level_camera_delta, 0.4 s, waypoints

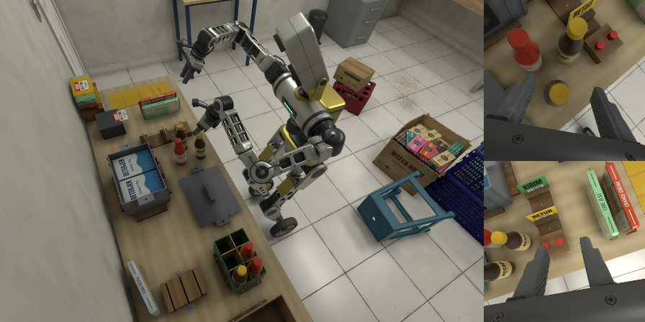R -193 772 1008, -49 85 -19, -34 1 94, 37. L -109 857 791, -49 85 20, 38 0 93, 65. Base. Camera 1067, 7 81 59, 100 -9 0

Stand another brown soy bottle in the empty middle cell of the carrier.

R500500500 L498558500 B500500500
